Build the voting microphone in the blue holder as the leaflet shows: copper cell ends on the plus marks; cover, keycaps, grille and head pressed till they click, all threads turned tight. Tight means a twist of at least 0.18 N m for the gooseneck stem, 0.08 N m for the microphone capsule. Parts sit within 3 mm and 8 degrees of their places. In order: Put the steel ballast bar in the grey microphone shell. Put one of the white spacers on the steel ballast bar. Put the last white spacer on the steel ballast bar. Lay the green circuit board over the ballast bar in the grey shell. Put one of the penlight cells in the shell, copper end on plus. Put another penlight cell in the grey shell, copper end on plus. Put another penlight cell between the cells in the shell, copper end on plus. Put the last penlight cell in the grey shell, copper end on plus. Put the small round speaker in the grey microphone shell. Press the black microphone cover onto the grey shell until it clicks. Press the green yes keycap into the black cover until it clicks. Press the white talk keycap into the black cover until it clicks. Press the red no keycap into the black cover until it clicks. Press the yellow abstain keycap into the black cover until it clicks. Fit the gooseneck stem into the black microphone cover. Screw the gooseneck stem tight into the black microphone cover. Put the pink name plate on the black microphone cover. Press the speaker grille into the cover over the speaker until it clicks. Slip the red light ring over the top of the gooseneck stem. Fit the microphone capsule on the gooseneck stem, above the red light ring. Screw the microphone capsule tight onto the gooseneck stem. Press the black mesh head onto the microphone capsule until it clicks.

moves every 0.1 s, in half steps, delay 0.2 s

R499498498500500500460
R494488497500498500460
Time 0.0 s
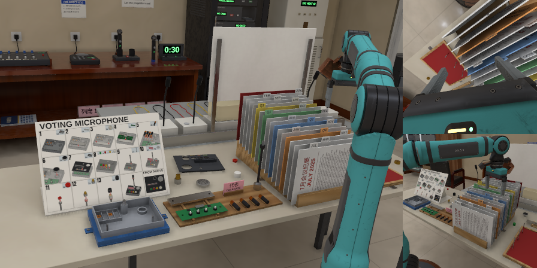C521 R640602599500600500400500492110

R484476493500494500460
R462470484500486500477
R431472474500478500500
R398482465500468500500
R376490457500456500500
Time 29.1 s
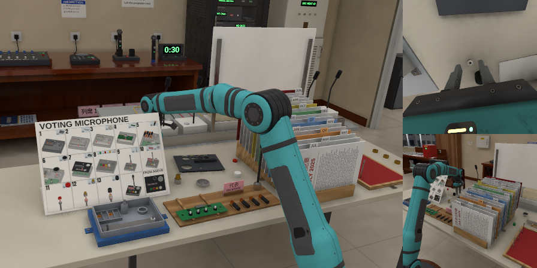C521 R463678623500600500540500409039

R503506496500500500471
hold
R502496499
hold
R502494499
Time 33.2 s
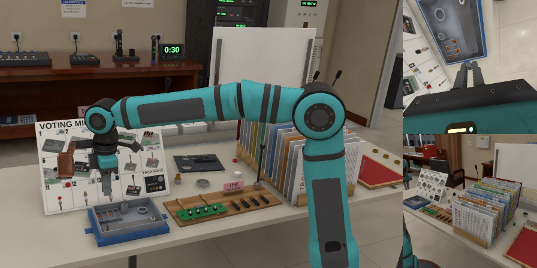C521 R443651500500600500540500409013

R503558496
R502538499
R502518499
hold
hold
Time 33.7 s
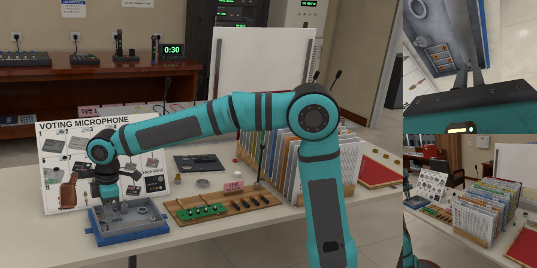C521 R444669498500600500540500408013

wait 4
R501500497
R501504497
R501508497
R501510497
R503510496
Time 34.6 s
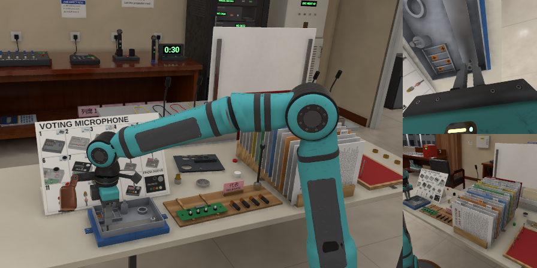C521 R444672498500600500540500409013

R503510496
R502510499
R502510499
R502510499
R502510499
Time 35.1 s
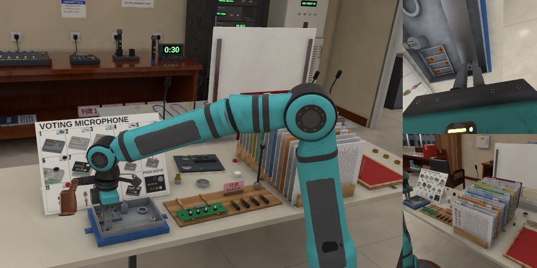C521 R444675498500600500540500409013

R502508499
R502506499
hold
hold
hold
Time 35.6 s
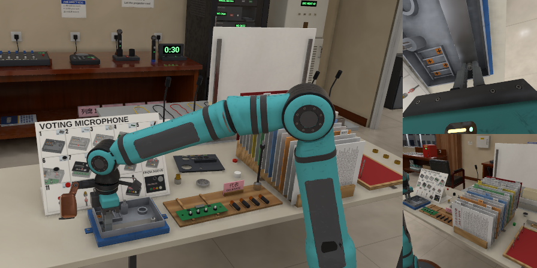C521 R444677498500600500540500409013

R501498497500500500510
R501498497500500500505
hold
hold
R504494498
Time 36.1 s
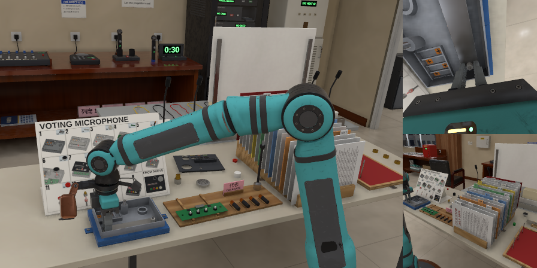C521 R443678498500600500540500409018

R504482498
R505464502
R521446509
R541434521
R577440540500498500500
R604456557
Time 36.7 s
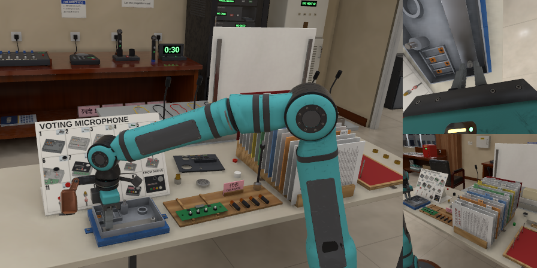C521 R445673498500600500540500409018

R623476567502498499500
R629488568502498499500
R632494569
R632496569502498499520
R633498571502498499500
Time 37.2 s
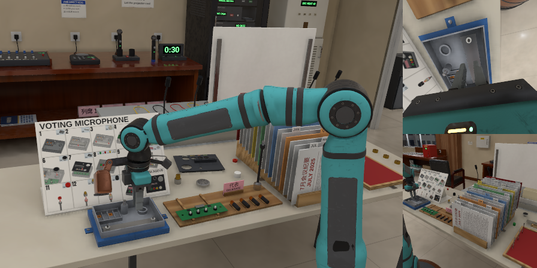C521 R467664511500600500542500409018

R630500570
R626500568502498499500
R617504563
R596516550
R570530537
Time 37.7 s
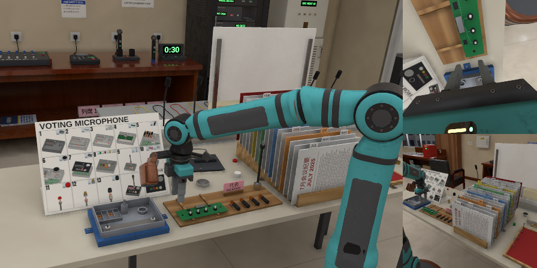C521 R497664527499600500543500410038

R541534521
R519528510
R505516502
R502506499500500500500
hold
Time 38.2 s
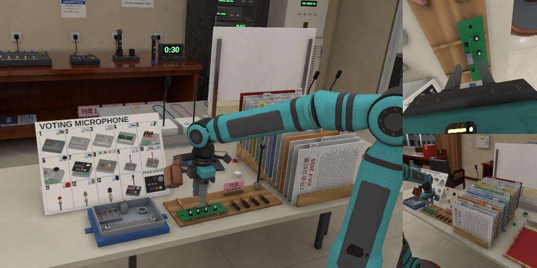C521 R511670535500600500544500410038

hold
hold
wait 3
R501516497
R501532497
R501536497
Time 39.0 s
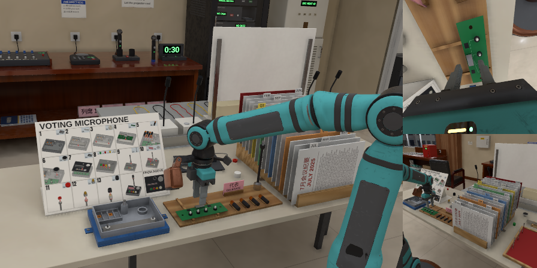C521 R511671535500600500544500410038

R501526497
R503512496
R504504498500498500469
hold
hold
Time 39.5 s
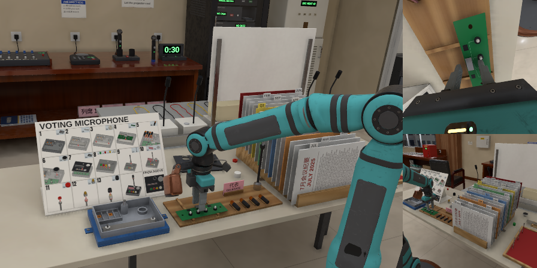C521 R511677535500600500544500410038

hold
R502500499
R501488497
R496472497
R481450490
R461438478500502500500
R429440462
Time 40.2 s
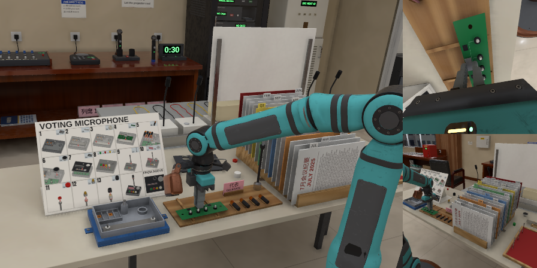C521 R511675535500600500544500410013

R401452449500502500500
R383468441500502500500
R375482439
R374492437498502501500
R374496437499504503500
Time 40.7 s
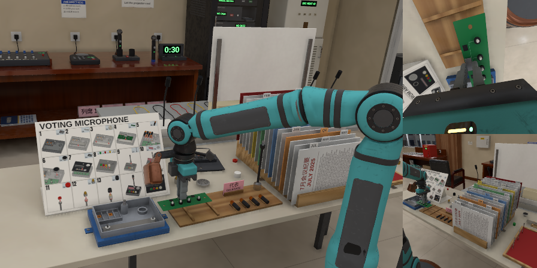C521 R494664526501600501543500410013

R379500438
R389506443
R411518455
R436528467498500501500
R465532483
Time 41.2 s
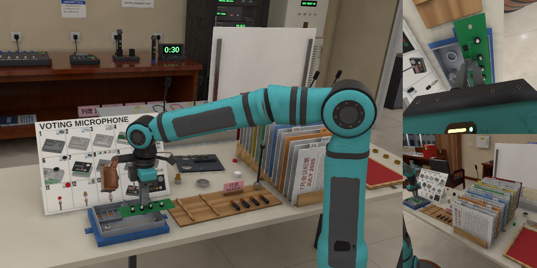C521 R468663514500600501541501409013

R486528492
hold
R502504499
hold
hold
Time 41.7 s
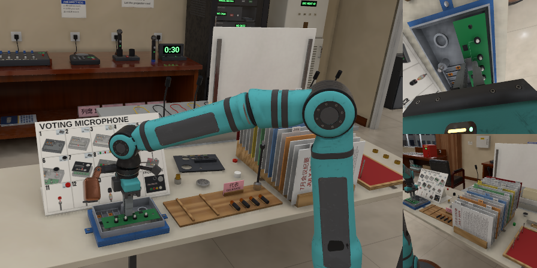C521 R457670509500600500541500409013

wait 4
R502500499
R502504499
R502508499
R502508499
R501508497
R501508497
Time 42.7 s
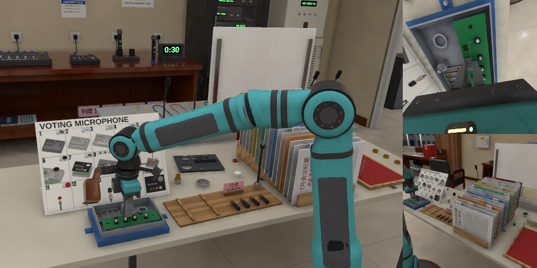C521 R457671509500600500541500409013

R502508499
R502506499
hold
hold
hold
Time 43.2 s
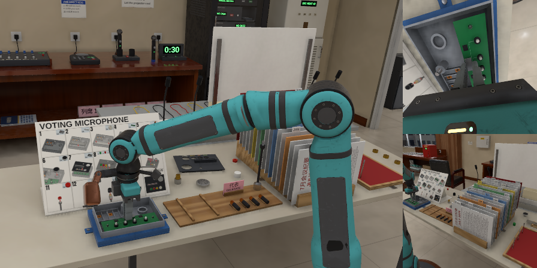C521 R457673509500600500541500409013

R502498499500500500510
R502498499500500500505
hold
hold
R504496498
R504482498
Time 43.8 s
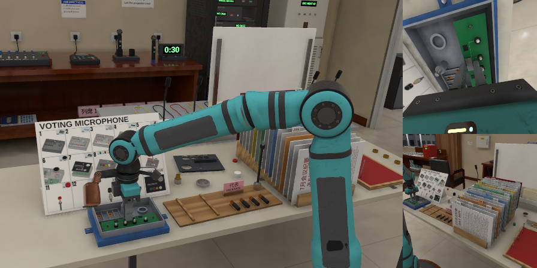C521 R457674509500600500541500409018

R507468501500504500500
R528458510500512500500
R556458519500520500500
R591468532500532500500
R616482541502544499500
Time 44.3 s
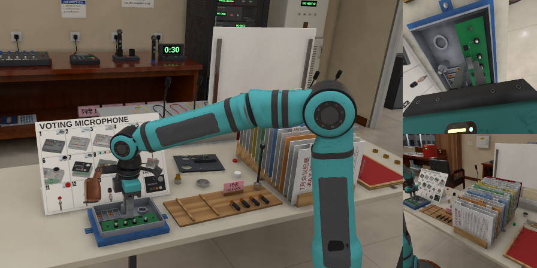C521 R457670509500600500540500408018

R630492550502554499500
R635496551502562499512
R635496551500566500500
R635498551500570500500
R635498551502574499500
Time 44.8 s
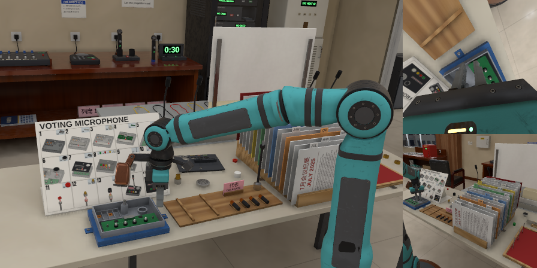C521 R483666519500600500504500400022

R636498553502574499500
R638496552502574499500
R638496552502572499500
R638498552504568498500
R635500551504564498500
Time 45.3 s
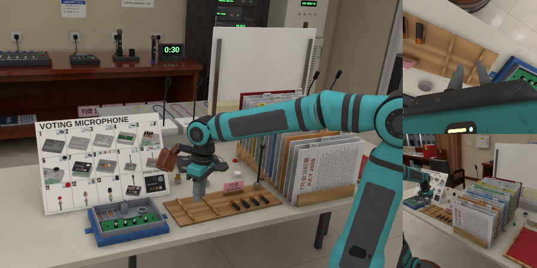C521 R514666531499600499449499414030

R630500550503556496500
R618504545501546497500
R595516537501534497500
R571530525502524499500
R540534515504514498500
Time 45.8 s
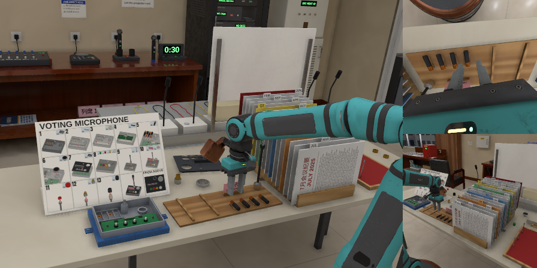C521 R544666542499600499415499448030

R517528506
R504516503501502497500
hold
hold
hold
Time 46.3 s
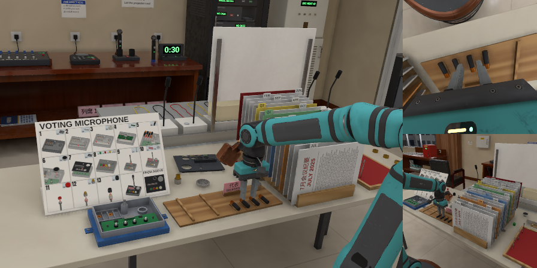C521 R553672546500600500409500458030

hold
hold
hold
R499500498
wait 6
R497502506500496500500
R493508516500494500500
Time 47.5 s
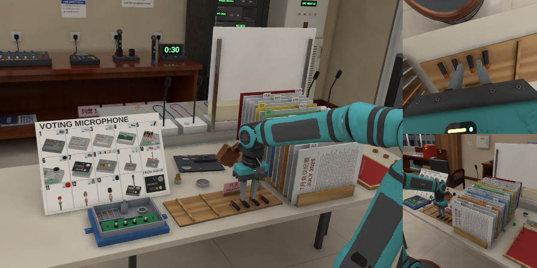C521 R553673546500600500409500458030

R492520514
R495530507
R500530500
R502524499
R501512497
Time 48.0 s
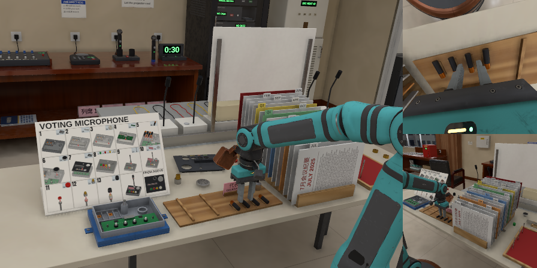C521 R552677548500600500410500456030

R501504497501500502479
hold
hold
hold
R500496500
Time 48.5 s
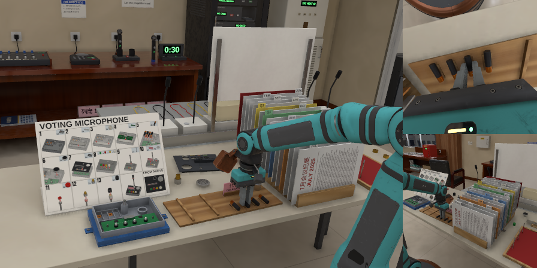C521 R552680548500600500410500456013

R500482500500496500495
R496464497500492500504
R482440492502480499500
R461424487502464499500
R426422477500442500500
R396432468498424501500
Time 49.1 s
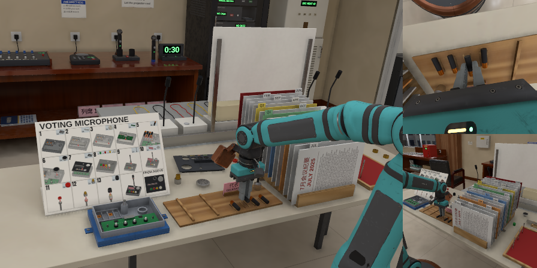C521 R550673548500600501414500449013

R374450462498410501500
R366466460498402501500
R366480460498398501500
R370488459498398501500
R376494461498398501500
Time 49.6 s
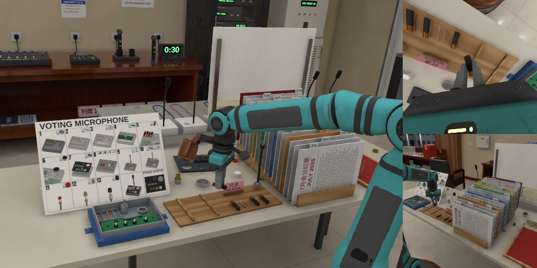C521 R525660541500600501463501407013

R381498463498396501500
R382500464498396501500
R383500466498396501500
R382500464498396501500
R382500464498396501500
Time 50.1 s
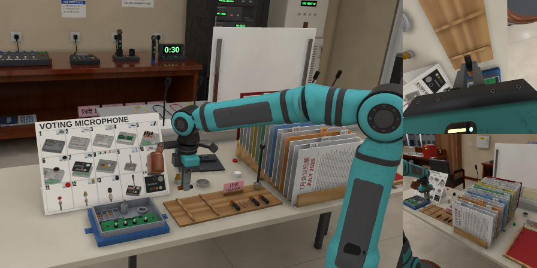C521 R496659533500600501543501410013

R379498462500396500500
R376498461500398500500
R369500460500398500500
R365504458498400501500
R366514460498410501500
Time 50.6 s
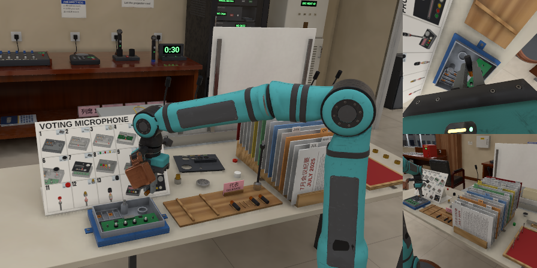C521 R468659524500600501596500471013

R377526463500422500500
R407542471500440500500
R438554479500456500500
R469548490499476503500
R490536494
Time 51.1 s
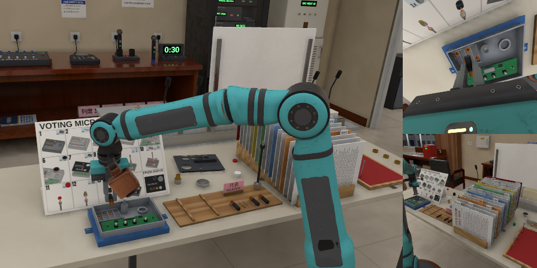C521 R441665517501600500594499533013

R499518498
R502506499500500500500
hold
hold
hold
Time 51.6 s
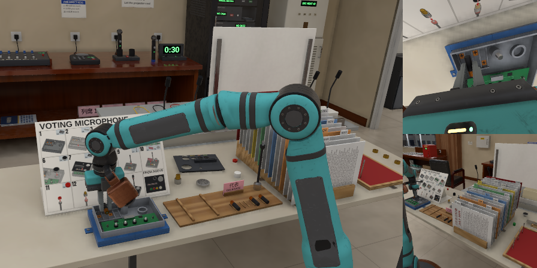C521 R438672516500600500592500540013

hold
R504496498
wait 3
R502496499
hold
hold
R501498497
R501504497
R502508499500498500500
R502510499
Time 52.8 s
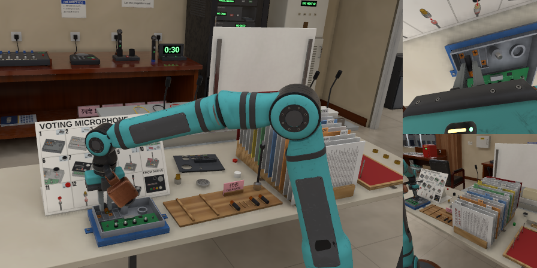C521 R438672516500600500592500540013

R502510499
R502510499
R502510499
R502508499
R504508498
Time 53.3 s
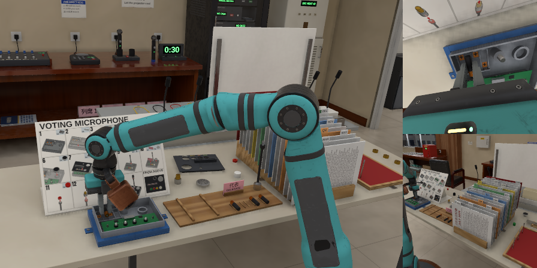C521 R438675516500600500591500541013

R504508498
R501508497
R501506497
hold
R502498499
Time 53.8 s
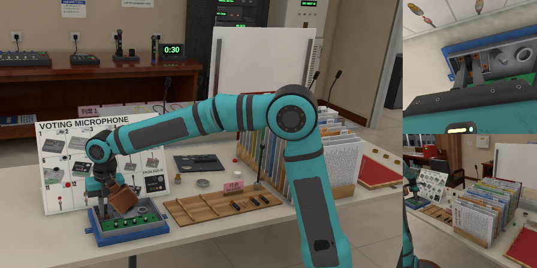C521 R438677516500600500591500541013

hold
hold
R502498499501500502510
R502498499501500502505
hold
hold
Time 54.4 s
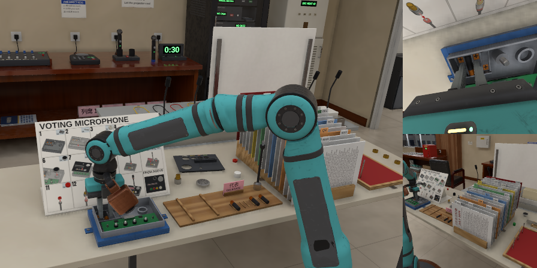C521 R438678516500600500591500541020

R502488499
R502474499
R512454500
R525438504
R555430513
R586436523
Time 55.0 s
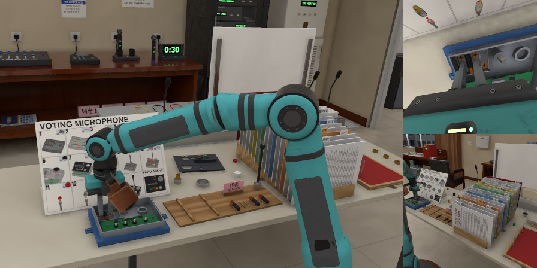C521 R439674516500600500591500541018

R614448533
R628464537500498500500
R633478539
R635488538501498497500
R638492538501498497500
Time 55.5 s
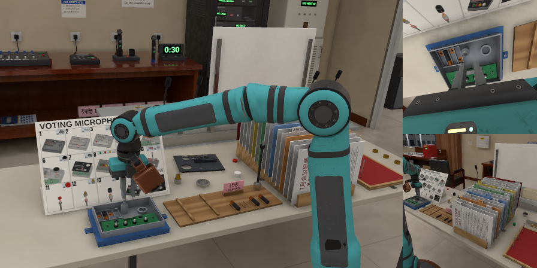C521 R458662522499600500591501541018

R639496540
R639496540502498499520
R639498540
R638498538
R638498538501498497500
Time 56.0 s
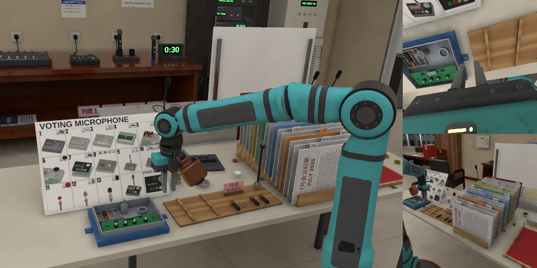C521 R489660531499600500590501543031

R638500538
R639502540
R633510539
R625520536502500499500
R601536529
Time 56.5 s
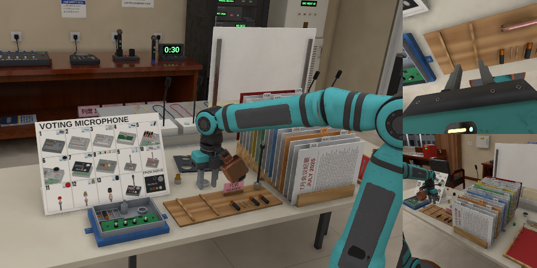C521 R520661540500600500590500544038

R571548521
R541548512
R519540506
R507524501
R502512499500498500500
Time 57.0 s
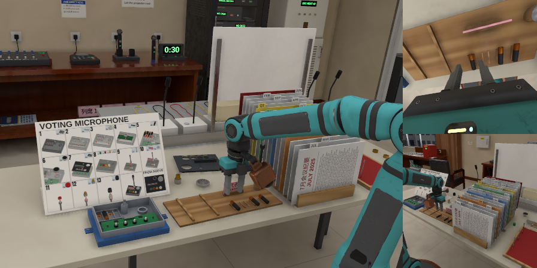C521 R541669546499600500590501545038

hold
hold
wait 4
R499498498
hold
hold
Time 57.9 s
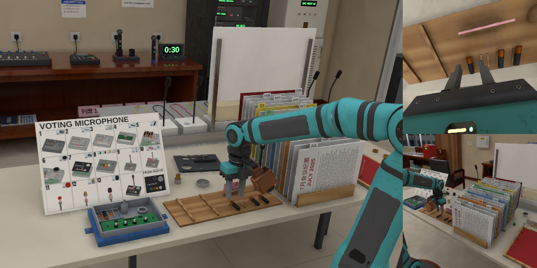C521 R542672547500600500589500545038

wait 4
R501518497500502500500
R500534496
R500540496
R501528497
R502514499
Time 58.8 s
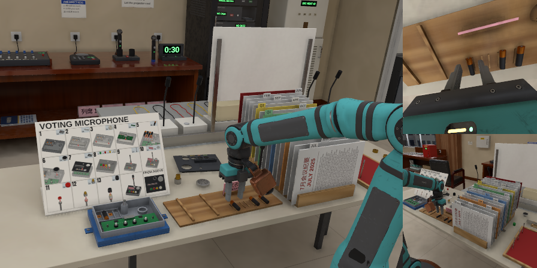C521 R541675546500600500590500545038

R502504499500500500471
hold
hold
hold
R501496497
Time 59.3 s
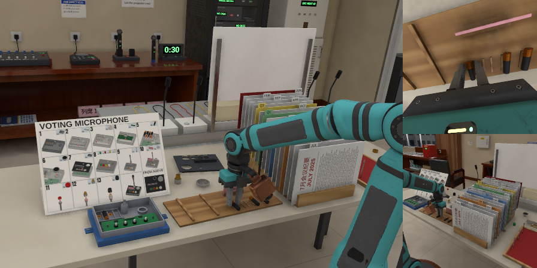C521 R541679546500600500590500544014

R501482497500504500495
R499462498500508500504
R494434497500522500500
R483410494500538500500
R457392485500562500500
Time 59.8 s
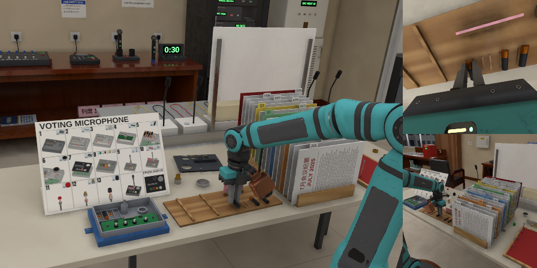C521 R541675546500600500591500541013

R433386478500580500500
R410402470500592500500
R397422466500596500500
R388444463501600502500
R384458463499602503500
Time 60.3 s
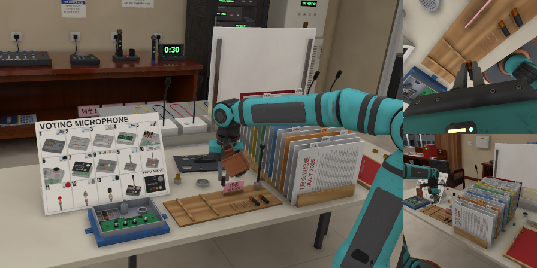C521 R528653542501600501599499486013

R386470462499602503500
R386480462499604503500
R387486461501604502500
R387492461501604502500
R386496462501604502500
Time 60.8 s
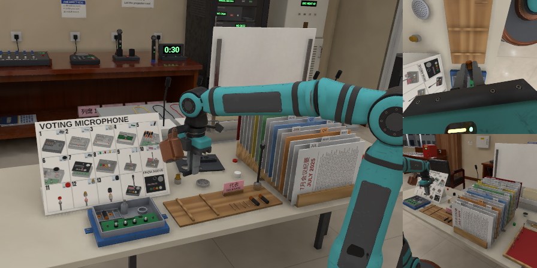C521 R502645534501600500557500418013

R386502462499604503500
R383508462501604502500
R382516460501604502500
R377530458501604502500
R378544460501602502500
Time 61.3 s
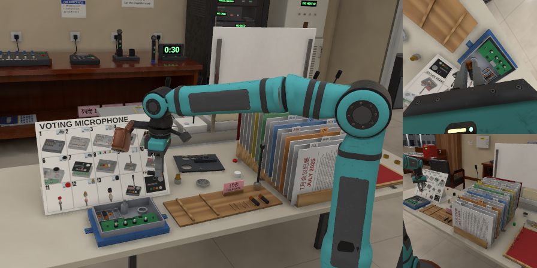C521 R476645526501600500478500402013

R388568463501596502500
R409588468501584502500
R440594478501566502500
R468588488501548502500
R488566495501528502500
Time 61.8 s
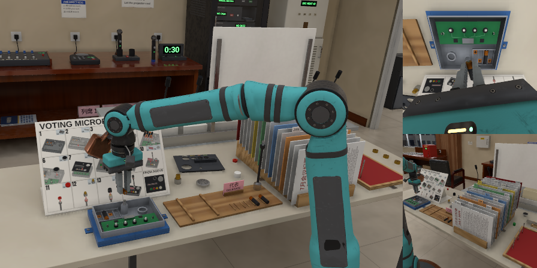C521 R450659518501600500417501444013

R498544496501514502500
R501522497
hold
hold
hold
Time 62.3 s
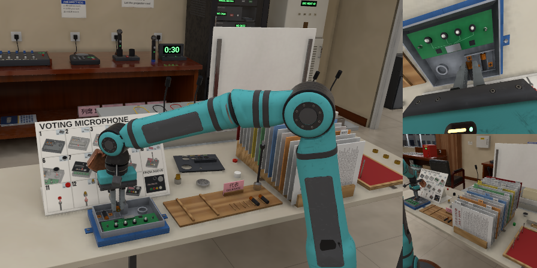C521 R447672517500600500409500460013

hold
hold
hold
R503496501
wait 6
R503500496
R503504496
R503508496
R504510498
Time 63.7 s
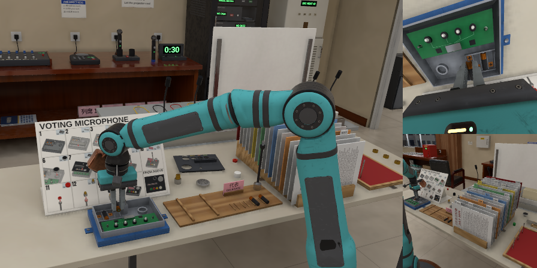C521 R448672517500600500409500460013

R502512499
R502510499
R502510499
R501510497
R501510497
